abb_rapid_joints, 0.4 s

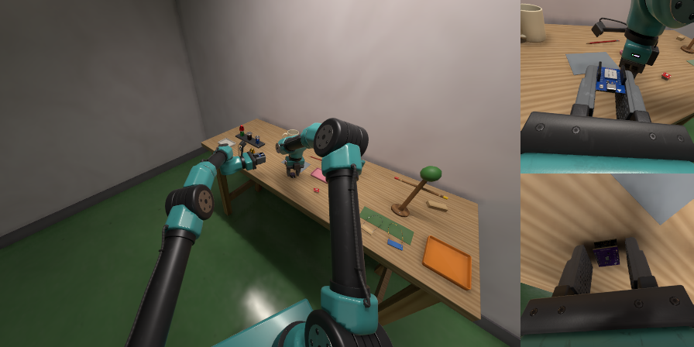R joints 15 45 81 -25 52 -165, 681 -482 23, -1 0 -100, -26 -97 0, 43. L joints -24 83 31 80 62 73, 754 -322 122, 0 -100 1, -100 0 0, 25. Camera 49 -31 660, 71 -28 -65, -37 -93 0
T_ROB_R: MoveAbsJ [14.6,45.0,80.7,-24.7,52.3,-164.8], vmax, fine, tool0;
T_ROB_R: g_MoveTo 42.6;
T_ROB_L: MoveAbsJ [-23.7,82.7,30.8,80.1,61.6,73.3], vmax, fine, tool0;
T_ROB_L: g_MoveTo 25.4;

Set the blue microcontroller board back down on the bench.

T_ROB_R: MoveAbsJ [14.3,44.5,80.5,-24.4,53.1,-164.7], vmax, fine, tool0;
T_ROB_R: g_MoveTo 44.1;
T_ROB_L: g_MoveTo 0.4;
